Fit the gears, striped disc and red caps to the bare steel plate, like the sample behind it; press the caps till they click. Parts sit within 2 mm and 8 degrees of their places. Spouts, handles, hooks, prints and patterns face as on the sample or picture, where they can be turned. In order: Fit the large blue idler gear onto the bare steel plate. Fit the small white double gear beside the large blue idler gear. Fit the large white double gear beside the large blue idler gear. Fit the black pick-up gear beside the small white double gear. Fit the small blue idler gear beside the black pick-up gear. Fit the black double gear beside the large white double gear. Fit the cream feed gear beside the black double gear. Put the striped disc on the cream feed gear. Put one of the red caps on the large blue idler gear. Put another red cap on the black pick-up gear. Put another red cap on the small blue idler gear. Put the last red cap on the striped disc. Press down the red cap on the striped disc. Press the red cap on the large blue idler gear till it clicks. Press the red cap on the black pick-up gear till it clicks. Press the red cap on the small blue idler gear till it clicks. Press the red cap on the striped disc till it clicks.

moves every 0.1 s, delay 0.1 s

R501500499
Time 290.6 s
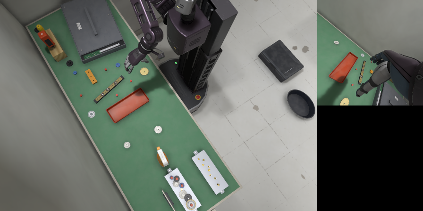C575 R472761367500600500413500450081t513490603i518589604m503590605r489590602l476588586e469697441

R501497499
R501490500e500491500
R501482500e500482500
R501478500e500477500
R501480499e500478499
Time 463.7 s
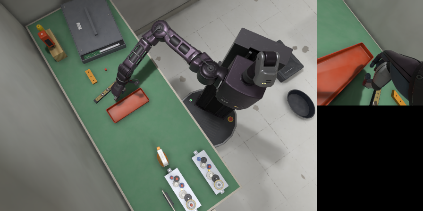C575 R439827352501600500432500426011t515523591i515556592m506537562r491533556l482533550e500758412

R485517509501509501500
R493515504501504501500
R498512500
R501508499
R502505499500500500500
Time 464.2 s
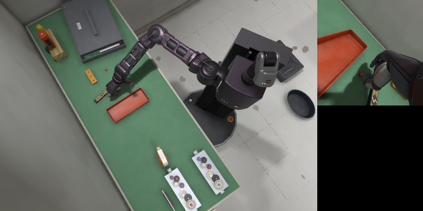C575 R432835357500600500422500437011t515523591i515556592m506537562r491533556l482533550e496759408

R501502499
hold
hold
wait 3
R501500498
hold
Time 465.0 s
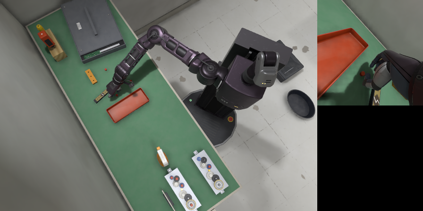C575 R432836357500600500422500437011t515523591i515556592m506537562r491533556l482533550e496759407

hold
hold
R502508498
R502516498
R501518499
R501516499
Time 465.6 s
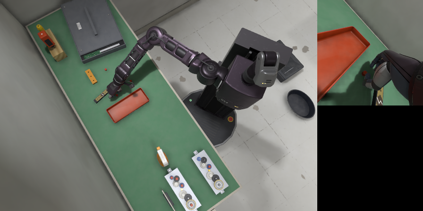C575 R432840357500600500422500437011t515523591i515556592m506537562r491533556l482533550e494759405

R501512499
R502508499
hold
R502501499
hold
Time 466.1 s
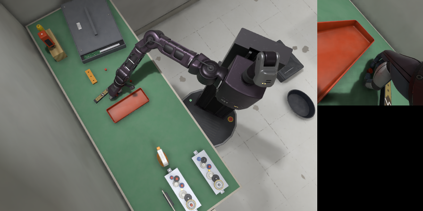C575 R432845357500600500422500437011t515523590i514556591m506537562r491533556l482533550e492759402

Ri500501501
Rt500499500
Rt500505500i500496501
hold
Rt500504500i500495500
Rt500502500i501495500
Ri501495500
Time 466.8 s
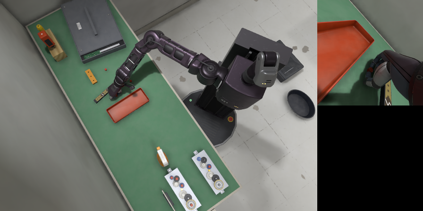C575 R432845356500600500422500437005t515527591i515552591m506537562r491533556l482533550e491759402

Rt500497500i500500501
Rt500500499i500499499m500500499r500501499l500500499
Ri500499499m500500497r500500497l500500498
Rt500503499i500497499
Rm500500497l500500498
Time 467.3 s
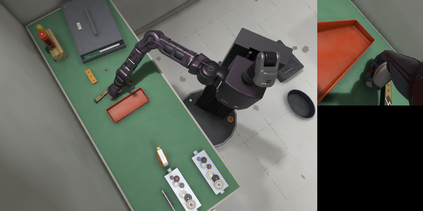C575 R432846357500600500422500437005t515527590i515551591m506537560r491534554l482533549e491759402

Rm500500497r500500498l500500498
Rr500500498
Ri500497499m500500498l501501498
R501499499r500501498
R502491499
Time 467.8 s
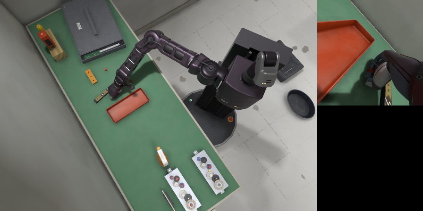C575 R432846357500600500422500437004t514527590i515550591m506537556r492533551l482534546e491759402

R504481496500499500500i500498500l500500499
R513473488500495500500r500501500e512500515
R523471479500491500500m500500501e514499516
R533476470500487500500i500497499l500500501e509497511
R539484464500484500500e504499504
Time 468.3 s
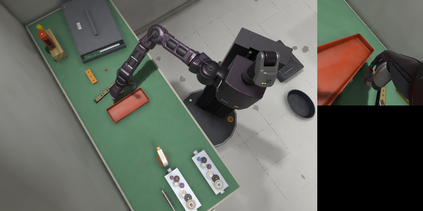C575 R438835351500600500428500431004t514527590i515550591m506537556r492535550l482534545e496759408

R543492462500483500500
R544495462500483500500
R546498463500484499500t501503499
R546499463500485499500t501504499i501497499e493504492
R546499464500485499500m500500499r500500499l501500499
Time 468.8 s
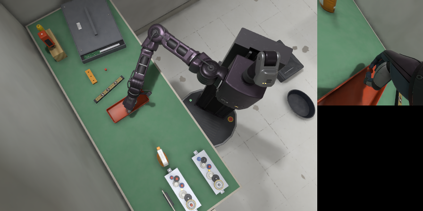C575 R460831332500600500451500413004t515527590i515549592m506537557r492535550l482534546e496758408

R547499464500484500500i501496498
R547498465500484500500t500503499
R548497465500484499500
R546495465500483499500
R546495464499482499500i500497498
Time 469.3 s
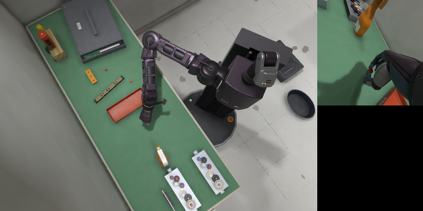C575 R484830314500600501478500403003t515527590i516549592m506537556r492535550l482534545e490759400

R546494464499482500500t500502499
R546492464500481500500m500500501r500500501l500500501
R545491464500482500500
R544490464500483499500i500497499
R544489464500485499500
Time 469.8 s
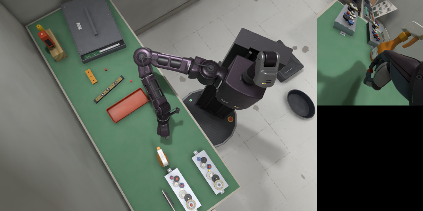C575 R508826296499600500510500401004t515527590i515549591m506537557r492535551l482534546e479757378

R544488465500487500500
R545488465500490500500e497494440
R545487465500493500500
R545487466
R546488467499501500500
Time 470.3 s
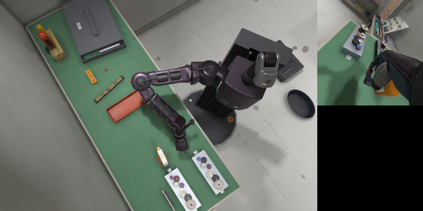C575 R531820278500600501529501404004t515527590i515549591m506537557r492535551l482534546e477755347

R547490468499505500500e518501440
R547492469499508500500
R543498473499508500500
R536505478500508500500
R522511487500505500500
